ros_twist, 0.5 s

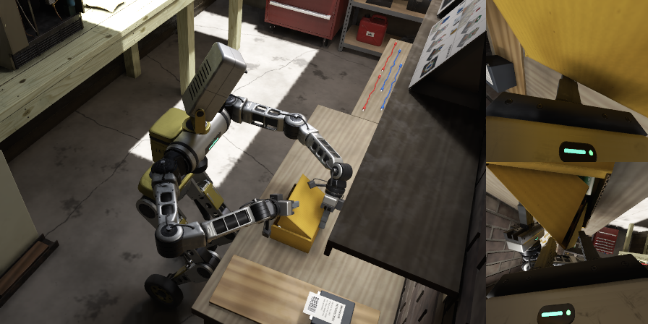R 458 -72 141, 23 82 -52, -91 -1 -42, 44. L 585 -41 63, 0 -53 -85, 0 85 -53, 0. Base. Camera 713 -1108 1347, -28 66 -70, 90 44 5

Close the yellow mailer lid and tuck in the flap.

right_twist: {linear: {x: -0.011, y: 0.000, z: -0.028}, angular: {x: 0.01, y: -0.23, z: 0.01}}
right_gripper: {position: 0.044}
left_twist: {linear: {x: 0.000, y: 0.000, z: 0.000}, angular: {x: 0.00, y: 0.00, z: 0.00}}
left_gripper: {position: 0.000}
cmd_vel: {linear: {x: 0.000, y: 0.000}, angular: {z: 0.000}}
